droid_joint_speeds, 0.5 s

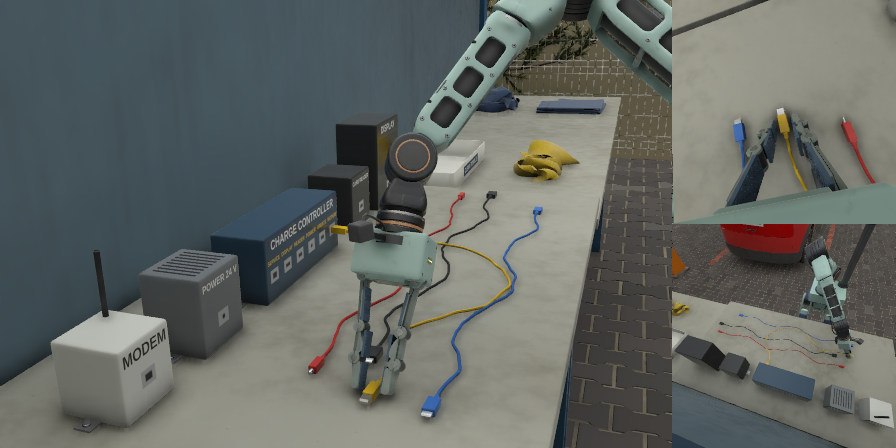R joints 26 47 50 112 -11 26 -68, 479 244 885, 2 51 -86, 100 -4 0, 27. Torso joints 348. Base. Camera 202 1003 1345, 37 -88 -31, -92 -38 -4

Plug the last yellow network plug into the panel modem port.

[0.00, -0.01, -0.01, 0.01, 0.00, -0.01, 0.01, 1.00, 0.000, 0.000, 0.000, 0.000]
